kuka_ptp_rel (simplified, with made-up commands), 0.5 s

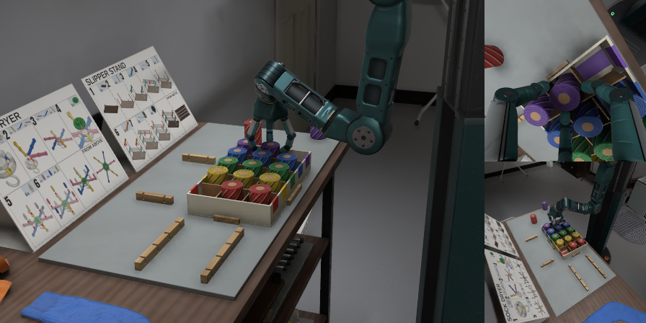R joints 24 -1 121 -43 -92 -129, 331 -222 86, 0 -17 -99, -3 98 -17, 59, tips 0 -38 152, 32 19 152, -33 19 153. Torso joints 688. Base. Camera 341 1418 729, 4 -92 -39, -100 -3 -2

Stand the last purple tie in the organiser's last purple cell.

PTP_REL {A1 4.83, A2 3.38, A3 5.74, A4 2.41, A5 -4.77, A6 -8.69}
GRIP(59.5)
